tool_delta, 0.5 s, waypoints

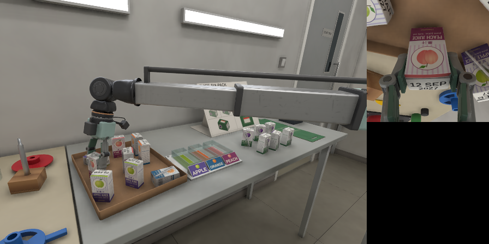R -263 316 538, -14 97 -22, 86 1 -51, 46. Base. Camera 386, 1 31 95, 100 -3 0

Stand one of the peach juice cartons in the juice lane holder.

R528530397534509471497
